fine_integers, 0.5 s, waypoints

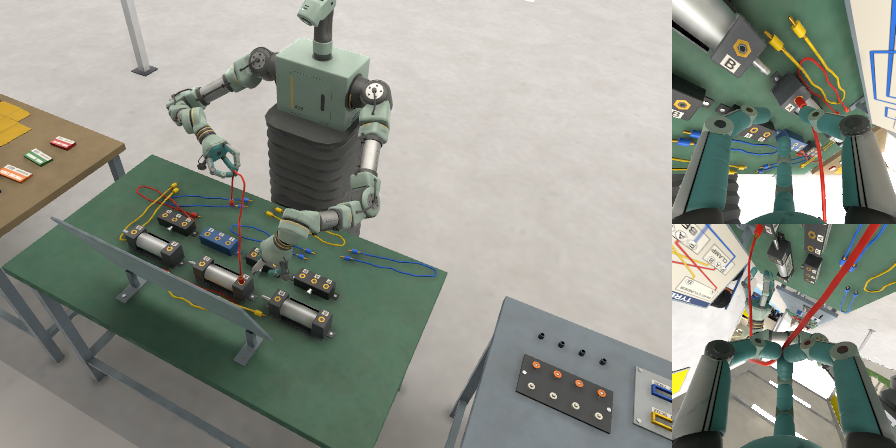R 448 -74 281, 34 88 -34, -93 36 0, 2, tips 0 -12 133, 6 5 132, -6 5 131. L 633 147 148, 12 -41 -90, 97 -16 20, 39, tips 0 28 146, 22 -13 146, -24 -14 147. Base. Camera 1331 688 1234, -64 -29 -71, -46 88 6
44831,-7445,28085,-11355,16525,7974,208,0,-1153,13329,642,498,13171,-581,468,13125,63264,14677,14787,21176,17146,-2437,3858,0,2800,14614,2236,-1301,14610,-2450,-1355,14654,0,0,0

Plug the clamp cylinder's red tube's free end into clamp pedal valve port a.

44788,-3644,26773,-12185,16178,8429,0,0,-634,12946,299,182,12847,-341,226,12853,48974,18519,18959,15759,22553,-3770,3954,0,2843,14615,2355,-1349,14646,-2446,-1373,14651,6,4,-3
